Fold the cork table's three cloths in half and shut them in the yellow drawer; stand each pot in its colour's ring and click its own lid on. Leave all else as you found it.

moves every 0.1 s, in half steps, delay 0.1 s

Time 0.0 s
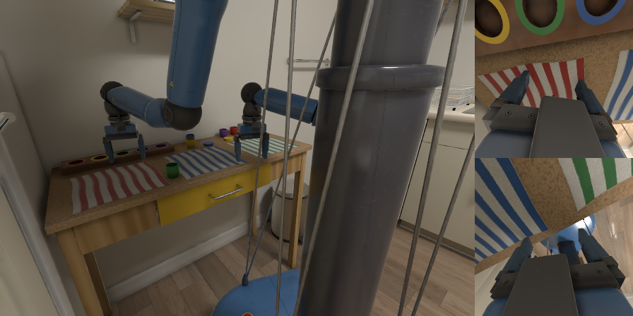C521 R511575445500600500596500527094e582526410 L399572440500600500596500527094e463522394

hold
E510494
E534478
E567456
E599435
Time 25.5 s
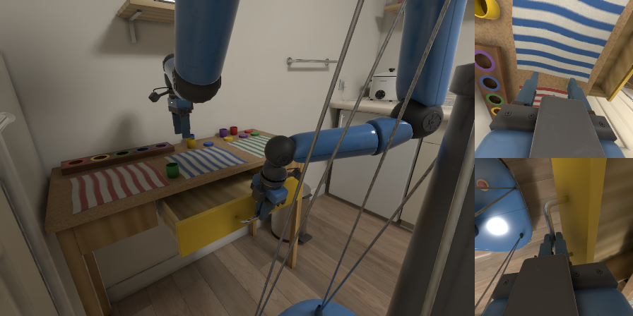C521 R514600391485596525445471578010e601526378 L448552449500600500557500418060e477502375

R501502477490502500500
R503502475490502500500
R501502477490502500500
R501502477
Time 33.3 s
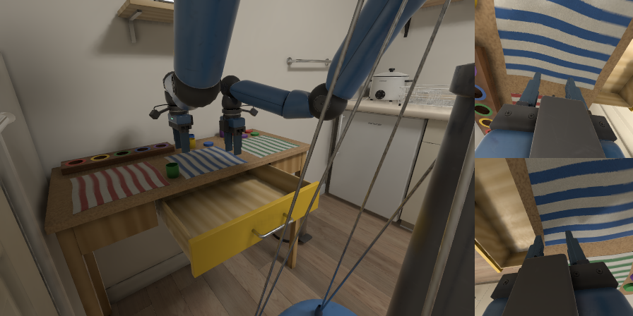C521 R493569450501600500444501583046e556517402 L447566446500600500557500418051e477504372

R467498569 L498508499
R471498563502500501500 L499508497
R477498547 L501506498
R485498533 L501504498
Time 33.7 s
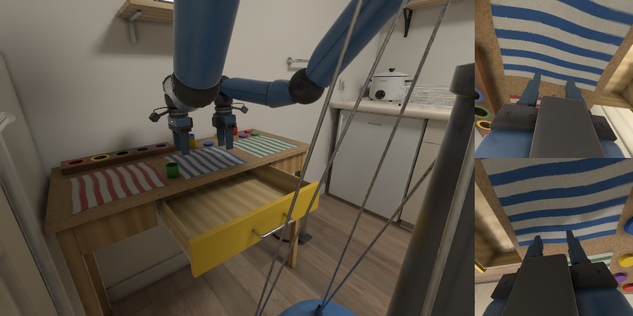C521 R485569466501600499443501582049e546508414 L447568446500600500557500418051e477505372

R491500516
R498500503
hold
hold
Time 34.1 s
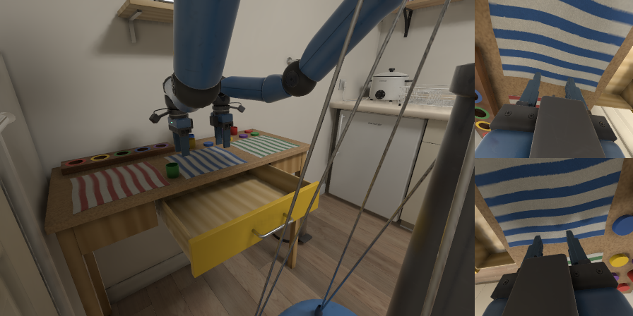C521 R483569470501600500443500582049e543504418 L447568446500600500557500418051e477505372

hold
hold
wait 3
R500504500 L498506499
R502512501 L498512499
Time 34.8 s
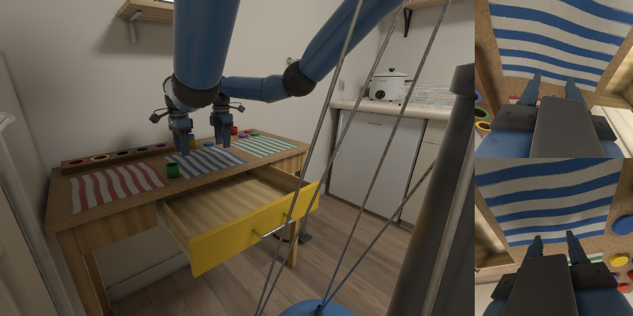C521 R483569470500600500443500582049e543504417 L447568446500600500557500418051e477505372

R502520501 L501520498
R503524502 L503526499
R504524501 L500528500
R503522499 L500524500
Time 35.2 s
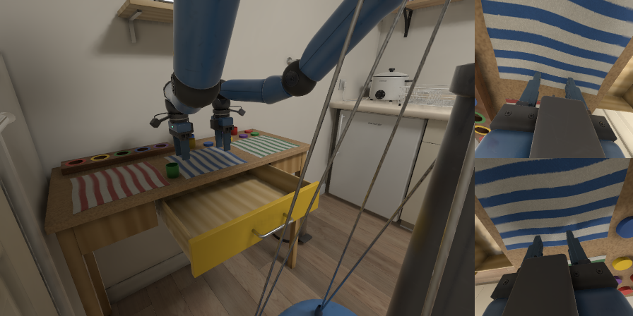C521 R484573470500600500443500582049e543504418 L447573446500600500557500418051e477504372

R502518501 L500518500
R502510501 L500512500
R500504500
R501502498
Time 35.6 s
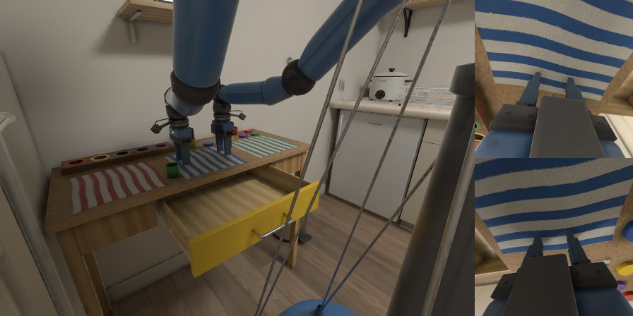C521 R484577471500600500443500582049e542503418 L447577446500600500557500418051e476504373

hold
hold
hold
R500502500 L500502500
R500504500 L500506500
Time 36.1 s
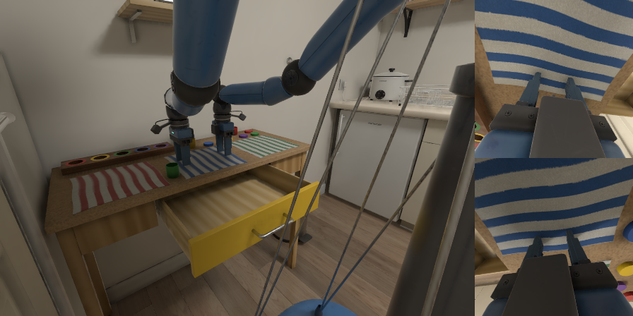C521 R484578471500600500443500582049e543504418 L447577446500600500557500418051e476504373

R500504500 L500506500
R500506500 L501506498
L500506500
L500506500
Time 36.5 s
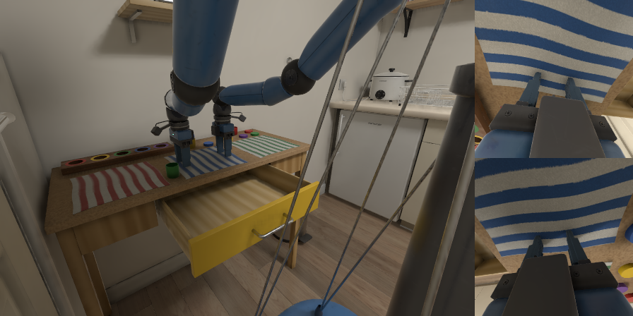C521 R484579471500600500443500582049e542503419 L447579446500600500557500418051e476503373

R500502500 L500504500502500501497
R500504500 L501506498
R500504500
hold
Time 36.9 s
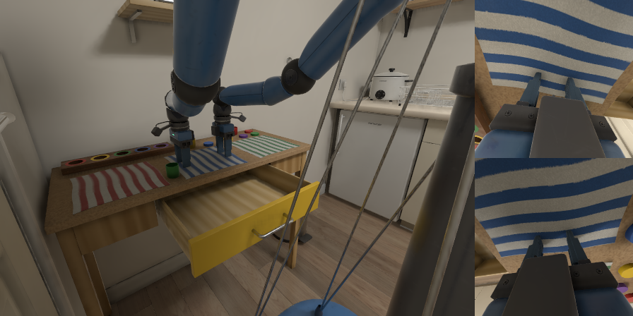C521 R484579471500600500443500582049e542503419 L447579445500600500557500418048e476504373

R500504500499500502500
hold
hold
R500506500500500500497
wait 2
R500506500500500500509
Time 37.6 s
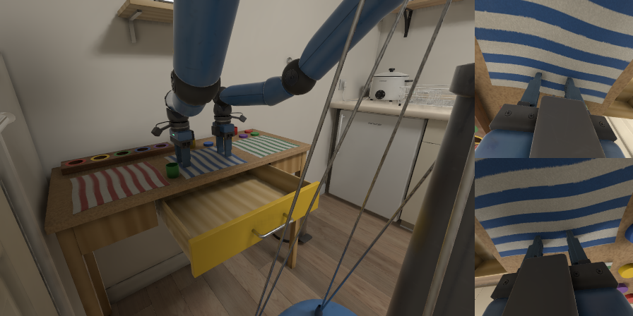C521 R484579471500600500443500582049e542503419 L447579445500600500557500418048e476504373

hold
L499508502
hold
L499506502
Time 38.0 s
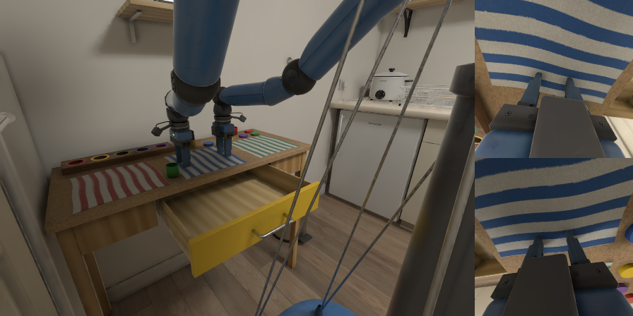C521 R484579471500600500443500582048e542503419 L447579446500600500557500418048e476503373

R500506500500500500495 L499506502500500500494
hold
hold
hold
hold
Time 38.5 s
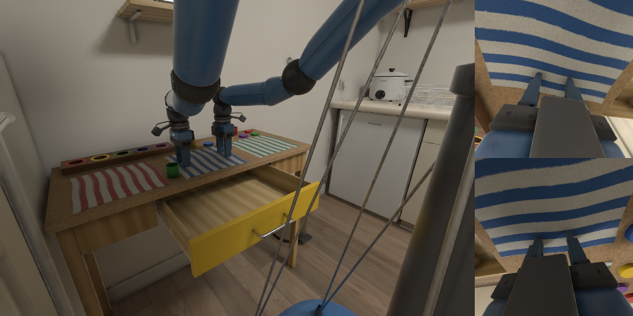C521 R484579471500600500443500582044e542503419 L447579446500600500557500418046e476503373

L500508500
R499506502500500500496 L500508500500500500497
L500506500500500500496
R499506502500500500495 L500506500500500500494
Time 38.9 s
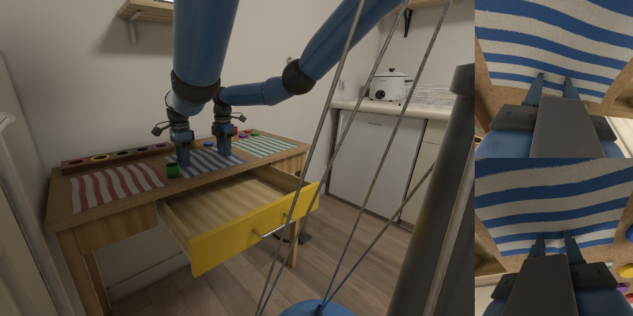C521 R484579470500600500443500582040e542503419 L447579446500600500557500418041e476503373

hold
R500506500500500500496 L500508500500500500496
hold
R500506500500500500495 L500508500500500500495
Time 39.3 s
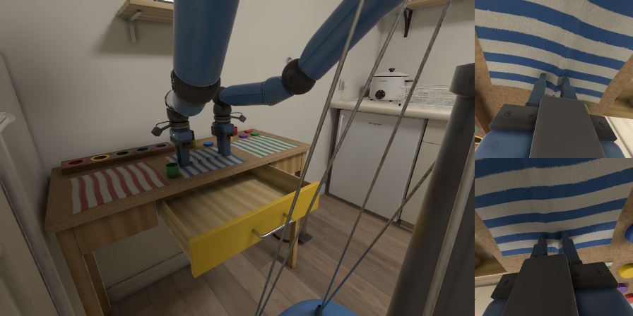C521 R484579471500600500443500582032e542503419 L447579446500600500557500418032e476503373

hold
R500508500500500500496 L499508502500498500495
hold
R499506502500500500495 L500506500500500500496
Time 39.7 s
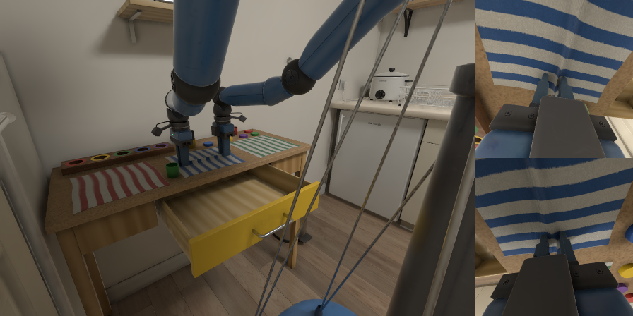C521 R484579470500600500444500583024e542503419 L447579446500600500557500418023e476503374

hold
R501508503500500500495 L498508499500500500495
hold
R502506501500498500495 L498508499500500500495
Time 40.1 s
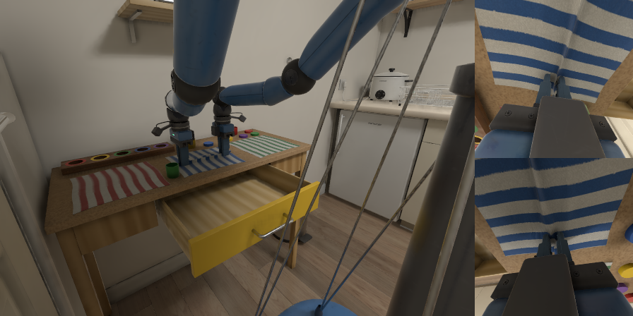C521 R484579471500600500444500583015e542503419 L447579446500600500557500418016e476503373

hold
R500506500500500500494 L497508501500500500494
R500506500500500500494 L498508499500500500494
R502508501498500499500 L497506501
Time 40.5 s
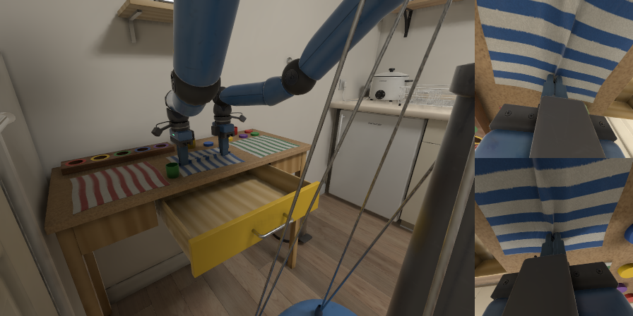C521 R484579471500600501443499582002e542503419 L447579445500600500557500418003e476503373

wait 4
R502506501
hold
hold
hold
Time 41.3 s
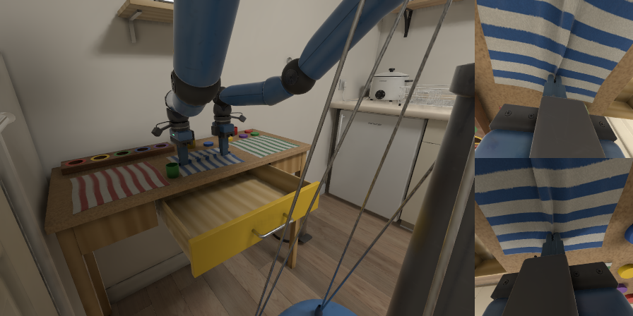C521 R484579471500600500443500582003e542503419 L447579445500600500557500418003e476504373

hold
R502508501
hold
hold
hold
R502506501
hold
hold
hold
R502508501
hold
hold
R502506501
hold
hold
hold
R502508501
hold
hold
hold
R502506501
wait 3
R502508501
hold
hold
R502506501
hold
hold
R502508501
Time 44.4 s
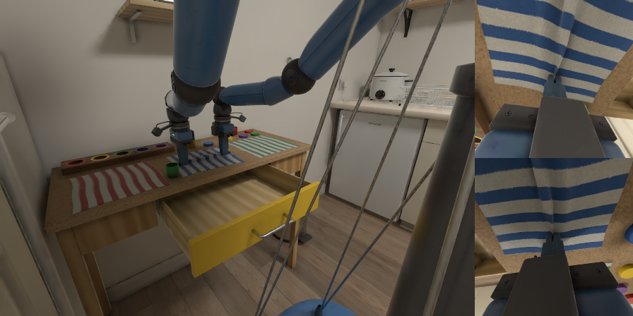C521 R484579471500600500443500582003e542503419 L447579445500600500557500418003e476504373

hold
hold
R502506501
hold
hold
hold
R502508501
hold
hold
hold
R502506501
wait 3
R503498499 L499498502499500502500
R503488499 L499488502
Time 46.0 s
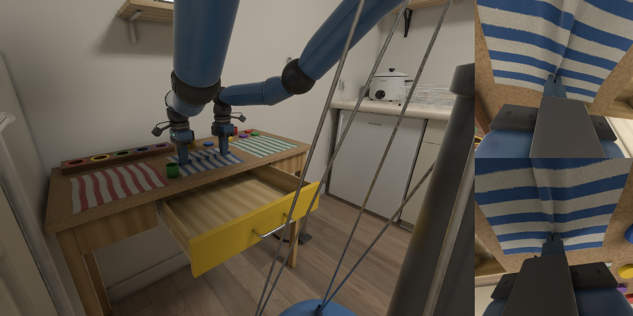C521 R484579471500600500443500582002e542503419 L447579445500600500557500418003e476504373

R500476500 L499474502
R500464500 L498464499
R501460498 L499460497
R501460498 L501460498
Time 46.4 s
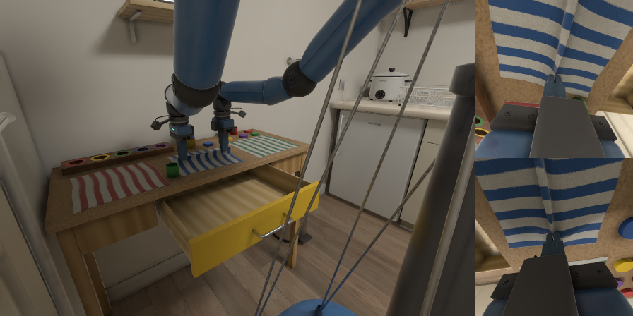C521 R484573471500600500443500582002e543504418 L447573446499600500557500418003e477505372

R500462500 L501462498
R500462500 L500462500
R501462498 L500462500498500499500
R501462498 L501460498
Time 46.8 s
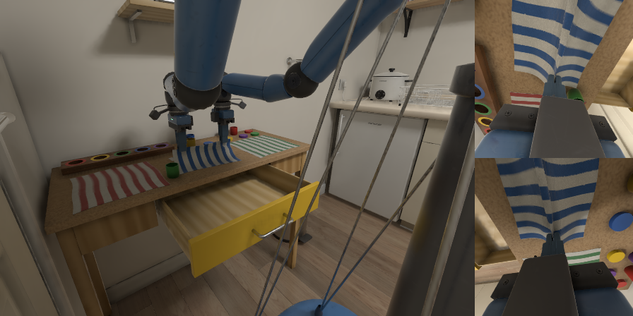C521 R484564470500600500443500582002e544505417 L447564446499600500557500418003e477505371

R501460498502502501500 L501460498502500501500
R501460498 L501462498
R502462497502500501500 L502462497502500501500
R501462498503500502500 L501462498503500502500
